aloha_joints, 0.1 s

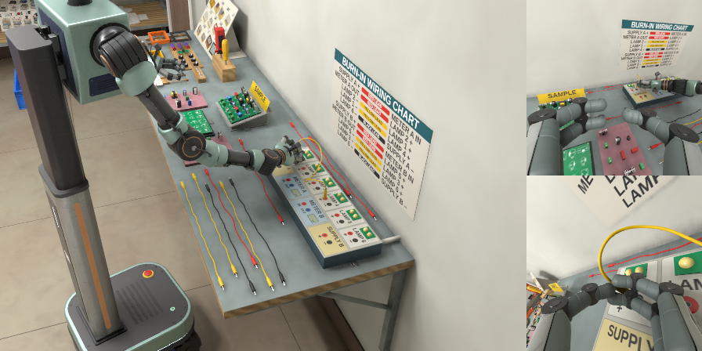R joints 19 8 46 108 -30 21, 677 -225 99, 87 40 -30, 14 -76 -64, 0, tips 0 -7 130, 12 5 131, -12 -2 129. L joints -32 21 139 48 -38 60, 423 148 323, 77 -54 -33, -57 -82 0, 18, tips 0 18 130, 12 -17 130, -12 -17 130. Torso joints 870. Base. Camera -381 -1540 1197, 46 67 -59, 82 -57 0
[-0.558, 0.368, 2.423, 0.836, -0.667, 1.041, 0.14, 0.000, 0.018, 0.130, 0.012, -0.017, 0.130, -0.012, -0.017, 0.130, 0.331, 0.145, 0.797, 1.877, -0.527, 0.372, 0.00, 0.000, -0.007, 0.130, 0.012, 0.005, 0.131, -0.012, -0.002, 0.129, 0.870, 0.000, 0.000, 0.000]

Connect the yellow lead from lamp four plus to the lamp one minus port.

[-0.558, 0.368, 2.423, 0.836, -0.667, 1.040, 0.15, 0.000, 0.019, 0.129, 0.012, -0.017, 0.131, -0.012, -0.017, 0.131, 0.353, 0.144, 0.744, 1.914, -0.538, 0.323, 0.00, 0.000, 0.000, 0.124, 0.012, -0.003, 0.126, -0.012, -0.005, 0.126, 0.870, 0.000, 0.000, 0.000]
